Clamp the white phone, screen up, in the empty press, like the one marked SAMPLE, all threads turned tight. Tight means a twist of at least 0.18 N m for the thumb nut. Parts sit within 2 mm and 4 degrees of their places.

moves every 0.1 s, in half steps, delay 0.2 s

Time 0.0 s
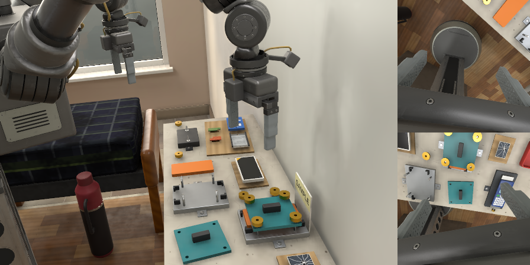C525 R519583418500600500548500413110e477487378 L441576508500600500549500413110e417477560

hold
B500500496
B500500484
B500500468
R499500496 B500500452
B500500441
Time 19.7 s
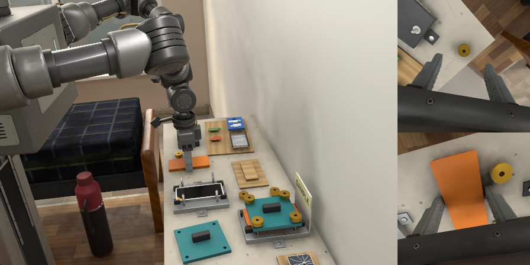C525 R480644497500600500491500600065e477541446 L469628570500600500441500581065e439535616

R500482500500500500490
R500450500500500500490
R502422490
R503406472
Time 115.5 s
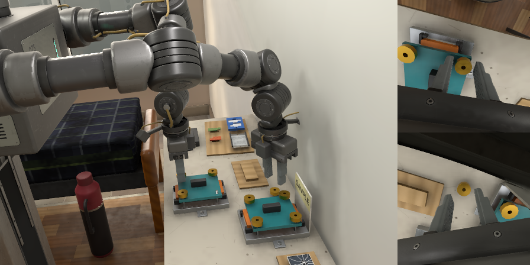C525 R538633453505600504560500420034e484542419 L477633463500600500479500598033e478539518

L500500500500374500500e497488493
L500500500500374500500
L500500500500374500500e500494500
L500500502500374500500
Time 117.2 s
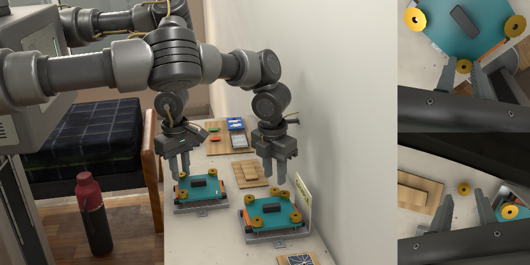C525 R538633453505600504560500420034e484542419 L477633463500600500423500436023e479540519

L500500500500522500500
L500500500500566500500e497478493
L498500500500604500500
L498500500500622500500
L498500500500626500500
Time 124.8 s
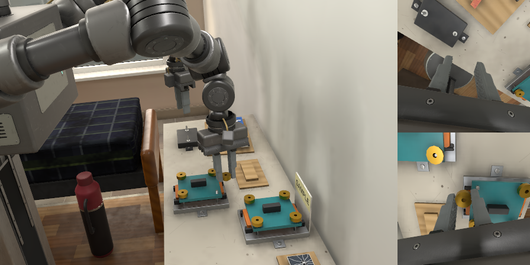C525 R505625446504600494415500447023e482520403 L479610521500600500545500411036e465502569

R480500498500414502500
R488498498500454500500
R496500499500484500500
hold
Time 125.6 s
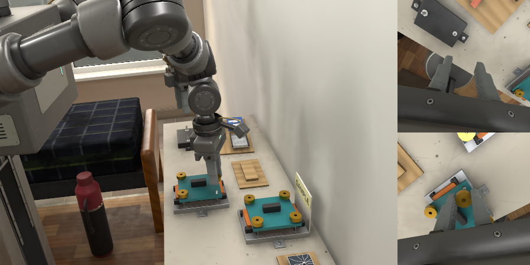C525 R500625445506600498471500404023e480517401 L479610521500600500545500411036e465502569

R498534498500478500500
R500526498
R500518500
R500512500500508498500
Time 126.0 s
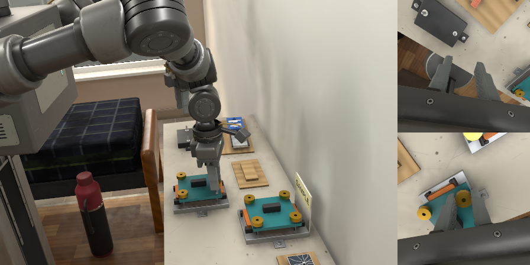C525 R500630445506600498483500402023e481520401 L479610521500600500545500411036e465502569

R498506500500546498500
R498502500500590500500
R500500500500618500500
R500500500500624502500
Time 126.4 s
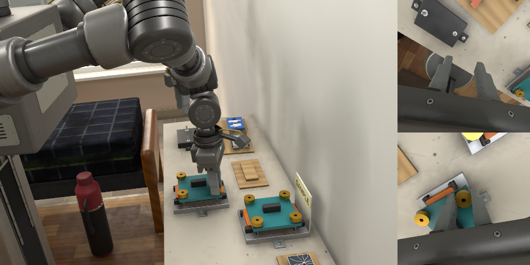C525 R500632445507600498474500404023e482522401 L479610521500600500545500411036e465502569

R498500500500624500500
R498500500500624500500e504522501
R500500500500622500500
R500500500500624500500
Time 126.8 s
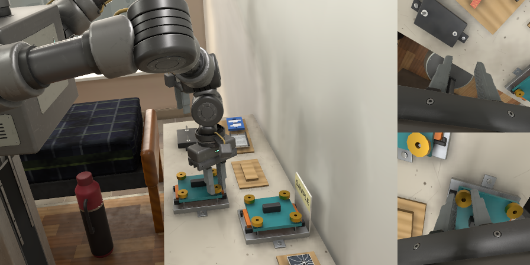C525 R500633445503600494412500453023e483528401 L479610521500600500545500411036e465502569

R500500500500624500500
R500500500500626500500
R500500500500624500500
R500500500500624500500
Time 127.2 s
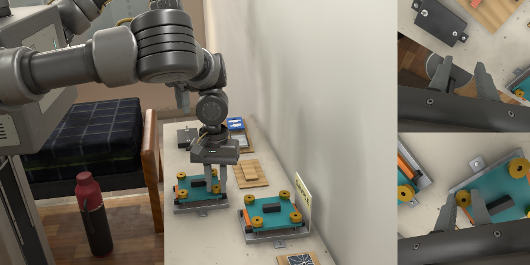C525 R500633445497600494410500543023e484534399 L479610521500600500545500411036e465502569

R500498500500626500500e499510484
R500498500500624500500e498502479
R500498500500624500500
R500498500500624500500
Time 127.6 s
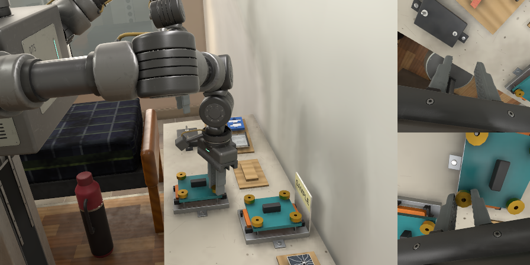C525 R500633445493600498462500592023e484538395 L479610521500600500545500411036e465502569

R500498500500624500500e496510477
R500498500500624500500e496500479
R500498500500624500500
R500498500500624500500
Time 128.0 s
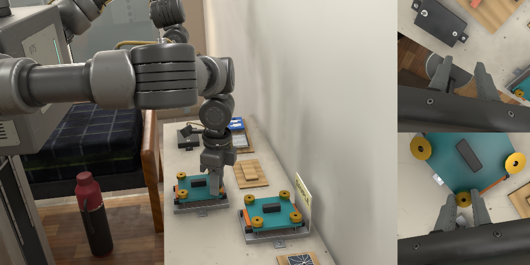C525 R500633445494600504543499590023e483540390 L479610521500600500545500411036e465502569

R500498500500624500500e497508485
R500498500500626500500e499494492
R500498500500624500500
R500498500500624502500e501506496
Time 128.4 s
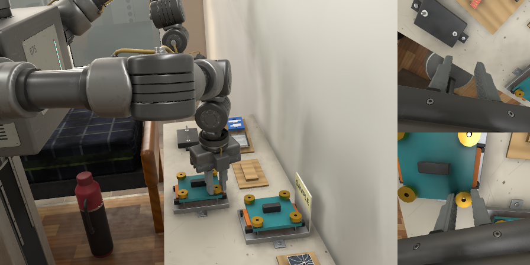C525 R500633445498600507596499529023e482543386 L479610521500600500545500411036e465503569

R500498500500626502500e501496506
R500498500500626500500
R500498500500624500500e503490515 Le498496500
R500498500500616500500e503488515
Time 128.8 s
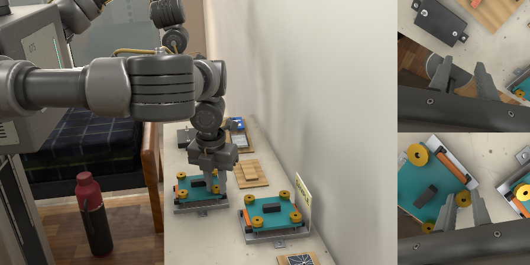C525 R500633445504600506585500448023e482543386 L479610521500600500545500411036e465503568

R498498500500578500500
R498498500500534500500
hold
hold
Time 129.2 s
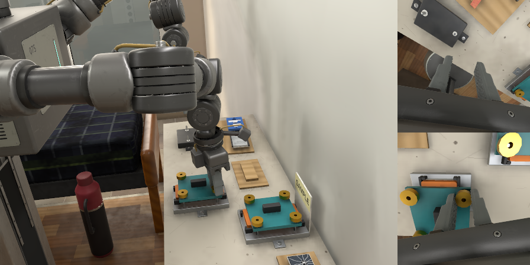C525 R500633445507600502528500404023e483541389 L479610521500600500545500411036e465502568

R498498500500500500510
hold
hold
hold
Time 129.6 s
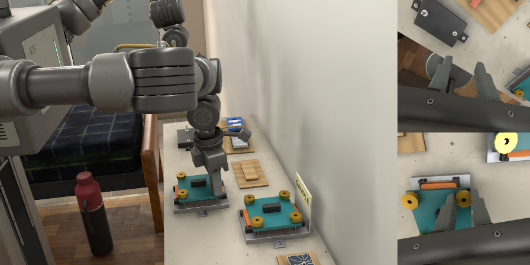C525 R500633445507600501525500403023e483541389 L479610521500600500545500411036e465502568

R500500500500492500500
R500500500500454502500
R500500502500410502500e499482496
R500500502498382502500
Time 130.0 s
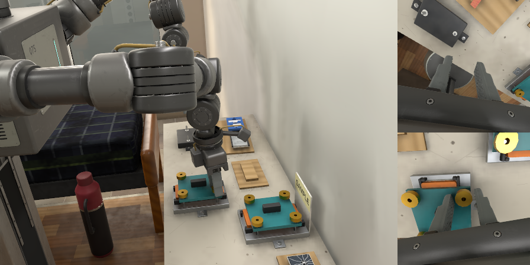C525 R500633445506600502535500406033e483541389 L479610521500600500545500411036e465502568

R500500502498374502500
R498500500498374502500e500478512
R500500500498374502500
R500498500496376501500
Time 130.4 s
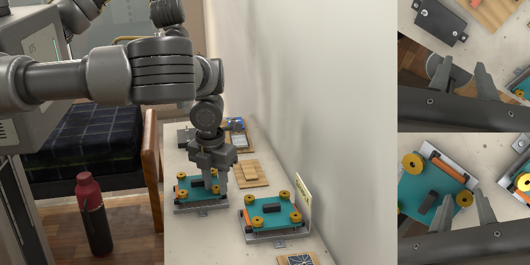C525 R500633445503600504588500452033e483538389 L479610521500600500545500411036e465502568

R498500500496374499500
R500498500498374500500e500472522
R500500498498374498500
R502500498498376498500
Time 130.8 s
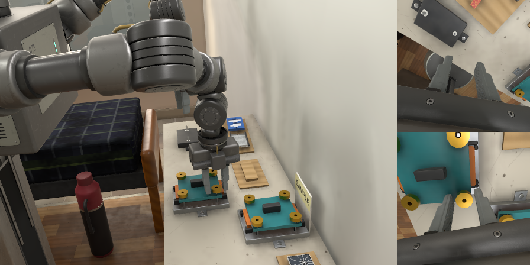C525 R500633445499600503594500534033e483534392 L479610521500600500545500411036e465502568

R500500500498374498500e498472522
R500500498498376498500
R500498500498376498500e498484510
R500500500500374498500
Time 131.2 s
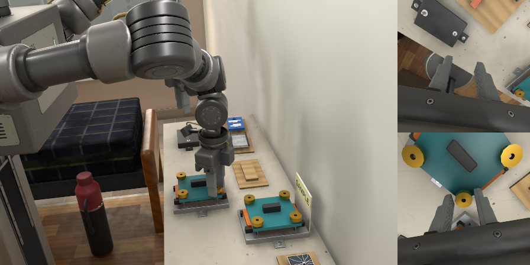C525 R500633445499600501537500593033e483528397 L479610521500600500545500411036e465502568

R500500500500374500500e500502498
R500500500500376500500
R500500500500374500500e500502498
R500498500500374500500
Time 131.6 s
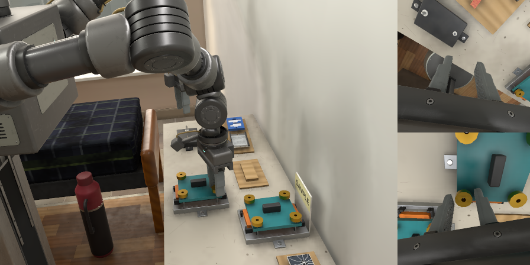C525 R500633445500600500456500590033e483526399 L479610521500600500545500411036e465502568

R498500500500376500500e501504496
R500500500500376500500
R498500500500374500500e500502498
R500498500500374500500e500502498
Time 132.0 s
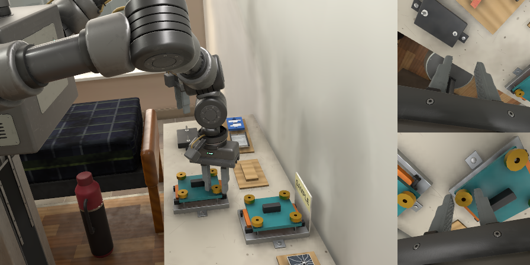C525 R500633445500600500401500516033e483526399 L479610521500600500545500411036e465502568

R498500500500374502500
R500500500500374502500e500502498
R500500500500380500500
R500500500500422500500
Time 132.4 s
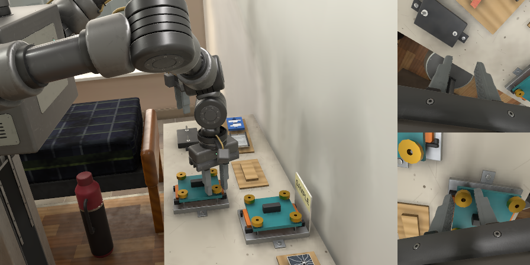C525 R500633445500600500416500445033e483526399 L479610521500600500545500411036e465502568

R500500500500466500500
hold
hold
R500500500500500500500
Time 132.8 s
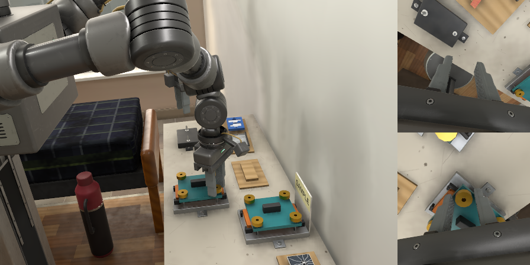C525 R500633445500600500449500414033e483525399 L479610521500600500545500411036e465502568

hold
hold
R500498500500500500467
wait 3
R500500500
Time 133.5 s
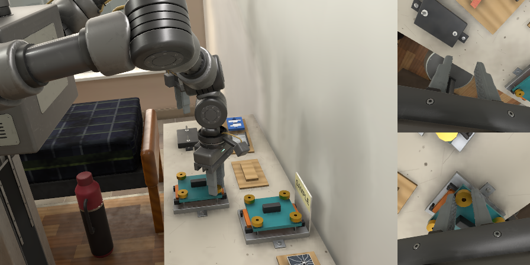C525 R500633445500600500450500414024e483525399 L479610521500600500545500411036e465502568

hold
R500500500500524500500
R500500500500568500500
R500500500500604500500
R500500500500618500500
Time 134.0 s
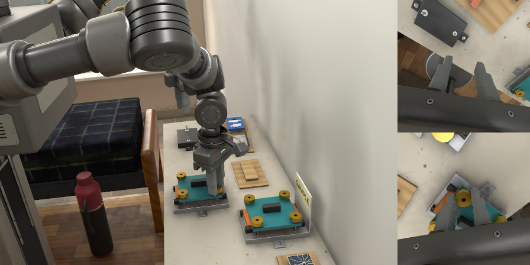C525 R500633445500600500441499419023e483525399 L479610521500600500545500411036e465502568

R500500500500618500500
R500500500500620498500
R500500500500620500500
R500500500500622500500e501522492
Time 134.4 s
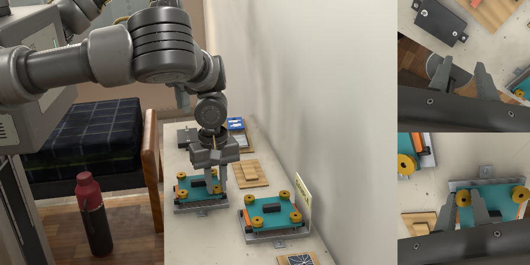C525 R500633445499600500401499484023e483530396 L479610521500600500545500411036e465502568

R500500500500622500500
R500500500500620500500
R500500500500618500500
R500500500500618500500
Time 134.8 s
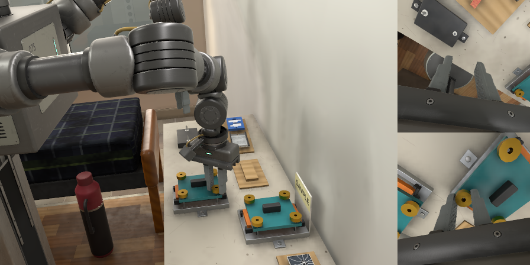C525 R500633445499600500421499561023e483535394 L479610521500600500545500411036e465502568

R500500500500620500500e500508500
R500500500498622500500e501496506
R500502500498620500500
R500502500500618500500e499498504
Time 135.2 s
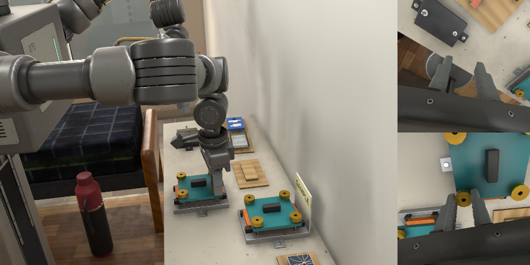C525 R500633445500600501490499599023e483539392 L479609521500600500545500411036e465502568

R500502500500620500500
R500502500500620500500e500502502
R500502500500620500500e500498500
R500502500500620500500
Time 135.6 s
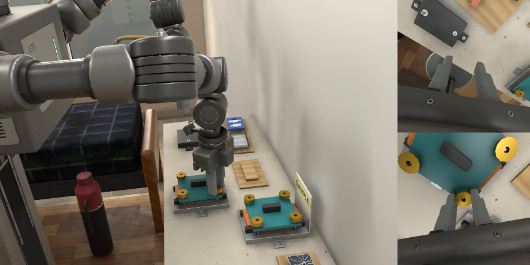C525 R500633445500600500572500569023e483539392 L479610521501600500545499411036e465502568

R500502500500620500500e500500500
R500502500500620500500e500498500
R500502500500620500500
R500502500500622500500e500498500
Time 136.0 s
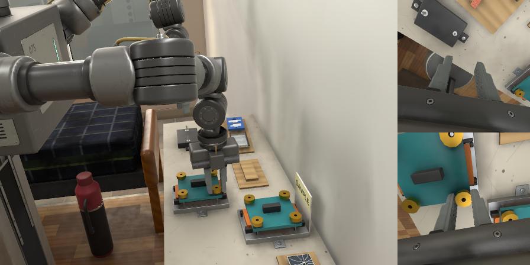C525 R500633445500600500600500506023e483539392 L479610521501600500545500411036e465502568

R500502500500620500500e500498500
R500502500500620500500
R500502500500620500500e501516494
R500502500500620500500e501498504
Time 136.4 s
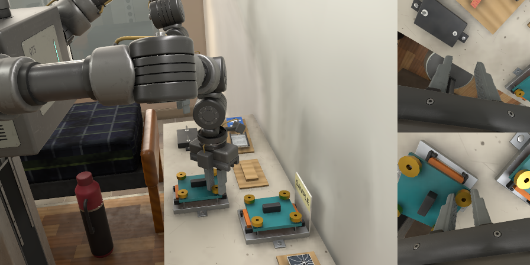C525 R500633445500600500573500432023e483539392 L479610521501600500545499411036e464502568

R500502500500596500500
R500502500500552500500
R500502500500518500500
hold
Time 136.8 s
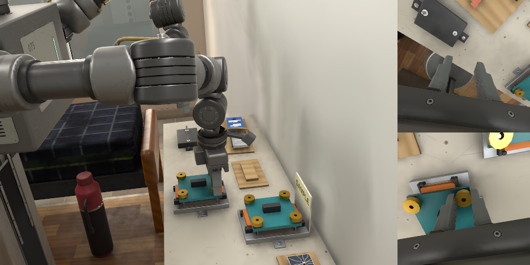C525 R500633445500600500510500401023e484539392 L479610521500600500545500411036e465502568

hold
R500502500500498500510
hold
hold
hold
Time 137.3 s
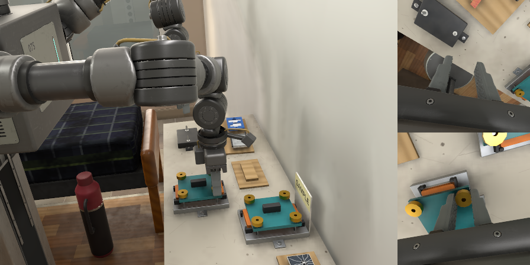C525 R500633445500600500507500400023e484540392 L479610521500600500545500411036e465502568

R500500500500492500500
R500498500500452500500
R498498500500408500500e499478506
R500498500500382500500
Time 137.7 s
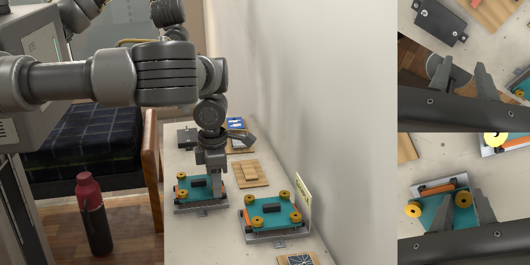C525 R500633445500600500511500401033e484540392 L479610521500600500545500411036e465502568

R500498500500376500500
R500498500500374500500e499472508
R498500500500376500500
R500500500500376500500
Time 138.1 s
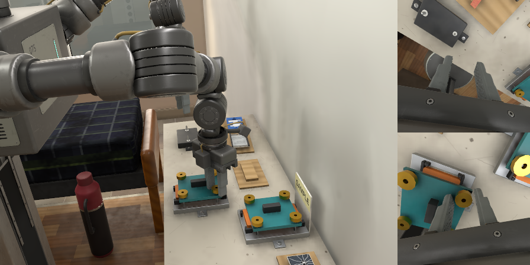C525 R500633445500600500571500429033e483536393 L479610521501600500545499411036e465502568

R500500502500376500500e499478516
R500500500500374500500
R500498500500374500500
R500500500500374500500e497474518
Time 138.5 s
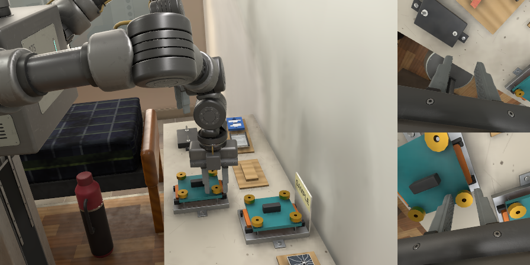C525 R500633445500600500600500505033e483531395 L479610521500600500545500411036e465502568

R500500500500374500500e498482512
R500500500500376500500
R498498500500374500500e500502498
R500498500500374500500
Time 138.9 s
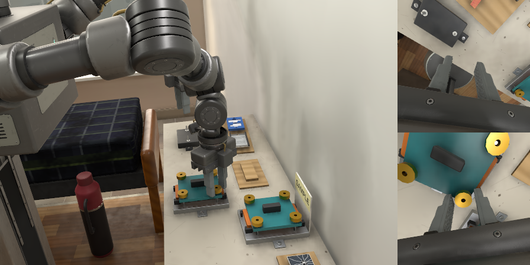C525 R500633445500600500562500579033e483527398 L479610521500600500545500411036e465502568

R498502500500374500500e500502500
R500500500500374500500e500502500
R500500500500374500500
R500498500500376500500e500502498
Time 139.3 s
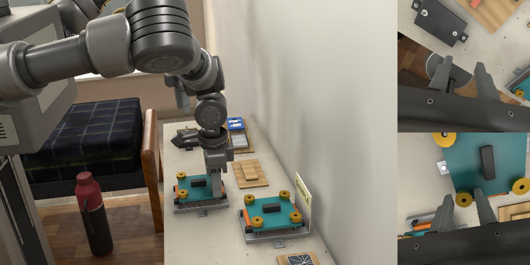C525 R500633445500600500482500598033e483526399 L479610521500600500545500411036e465502568

R500500500500374500500
R498502500500376500500e501506496
R500500500500374500500
R500500500500374500500e501506494
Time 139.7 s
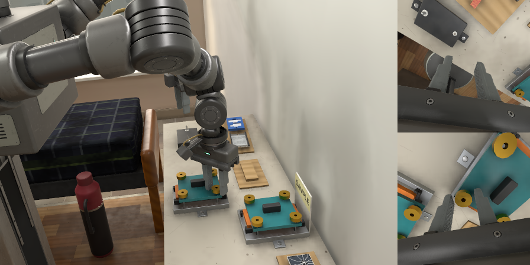C525 R500633445500600500415500553033e483526399 L479610521500600500545500411036e465502568

R500498500500374500500
R500500500500374500500e501504496
R500500500500380500500
R500500500500422502500
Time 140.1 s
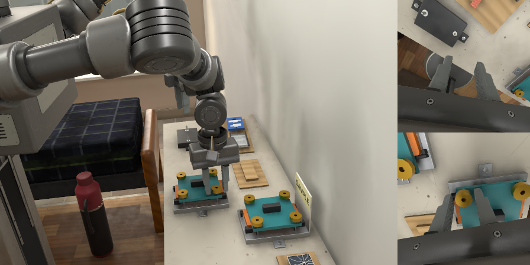C525 R500633445500600500404500471033e483526398 L479610521500600500545500411036e465502568

R500498500500466500500
hold
hold
hold
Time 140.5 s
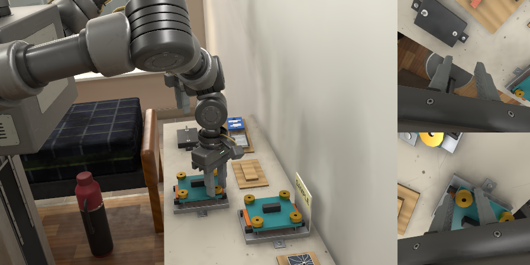C525 R500633445500600500435500424033e483525399 L479610521500600500545500411036e465502568

R500500500500502500467
hold
hold
R500500500
hold
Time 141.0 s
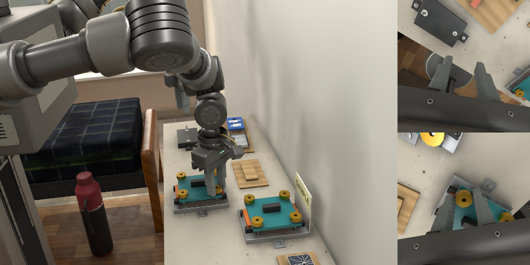C525 R500633445500600500434500424024e483525399 L479610521500600500545500411036e465502568

hold
R500500500500524500500
R500500500500570500500
R500500500500608500500
R500500500500624500500
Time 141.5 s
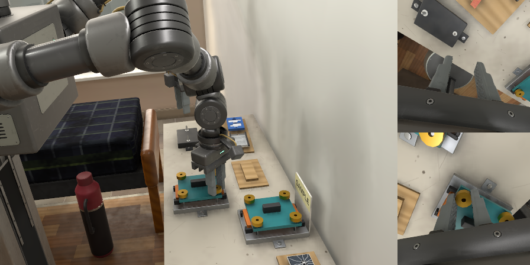C525 R500633445500600500427500431023e483527398 L479610521500600500545500411036e465502568

R500500500500626500500
R500500500500626500500
R500500500500626500500
R500500500500626500500
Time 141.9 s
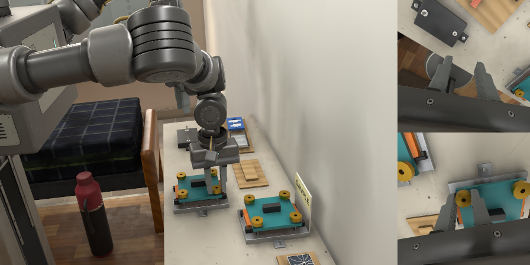C525 R500633445500600500400500495023e483531396 L479610521500600500545500411036e465502568

R500500500500624500500
R500500500500626500500e500520488
R500500500500626500500
R500500500500626500500e499512492
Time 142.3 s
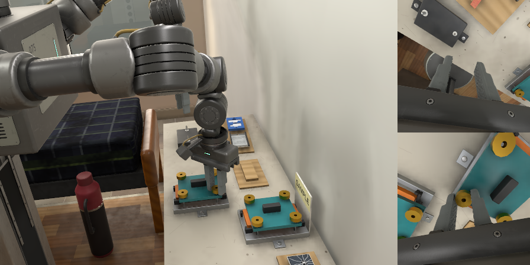C525 R500633445500600500430500571023e483536393 L479610521500600500545500411036e465502568

R500500500500626500500e500502498
R500500500500626500500
R500500500500626500500e500498500
R500500500500626500500e500498500
